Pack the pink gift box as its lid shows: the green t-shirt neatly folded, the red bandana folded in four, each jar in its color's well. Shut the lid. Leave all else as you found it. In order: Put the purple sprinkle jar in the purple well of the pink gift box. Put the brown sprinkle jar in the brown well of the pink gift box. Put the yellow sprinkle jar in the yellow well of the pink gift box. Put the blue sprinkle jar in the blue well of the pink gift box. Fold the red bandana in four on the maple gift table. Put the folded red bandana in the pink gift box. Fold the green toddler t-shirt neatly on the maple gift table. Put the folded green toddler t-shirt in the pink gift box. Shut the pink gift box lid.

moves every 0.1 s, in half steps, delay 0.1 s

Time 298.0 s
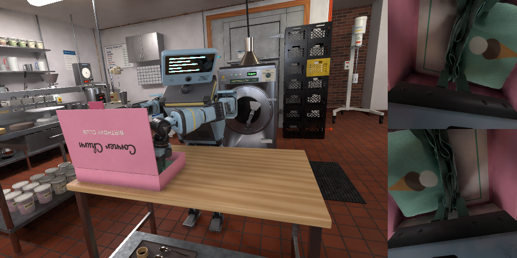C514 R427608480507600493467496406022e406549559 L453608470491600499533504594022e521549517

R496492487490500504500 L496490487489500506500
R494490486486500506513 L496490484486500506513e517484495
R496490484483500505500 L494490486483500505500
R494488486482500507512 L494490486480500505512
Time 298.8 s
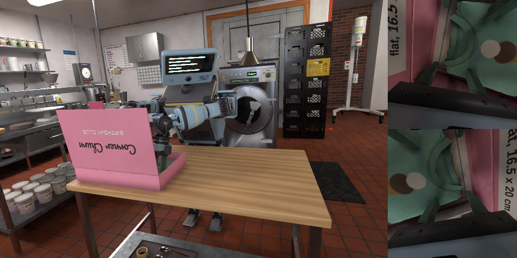C514 R425604474498595469469470410072e397544563 L451604465482595475532530590072e530543514

R496494493 L499494493491500503500
hold
R501500499500500500500
hold
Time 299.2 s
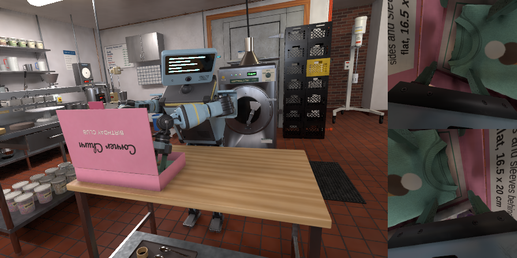C514 R424603473497593463469464412072e396543563 L451603463480593470531536588072e531543514

R501500501500500500490 L499500501500500500490
R501504504 L500504503
R500508506500500500485 L501508507500500500490
R501508504 L503508503
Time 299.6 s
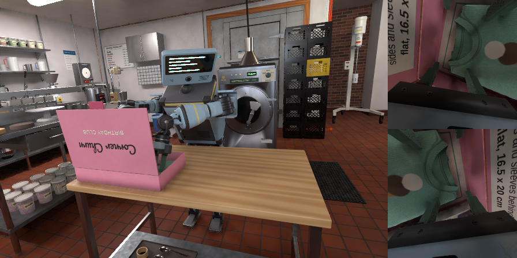C514 R425603473496593463469464412055e395543564 L451603464480593470531535588056e532543514

R500506500500500500493 L500506500500500500493
R500504497 L499504499
R499504496500500500494 L497504497500500500493
R499504496 L499504496
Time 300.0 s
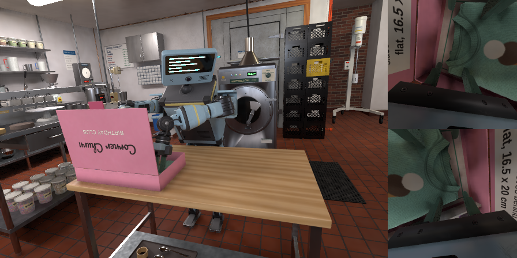C514 R425604473496593463469464412042e395544563 L451604464480593470531535588042e532544514

R499504496500500500492 L499504496500500500493
hold
R499502499 L500502497
R500502500
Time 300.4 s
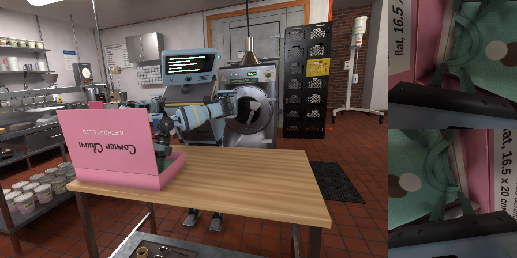C514 R424605473496593463469464412034e396544563 L451605463480593470531535588034e531544514

hold
hold
hold
R500494500503500497500 L499494501504500499500
R501488499509500494503 L496490501510500499500
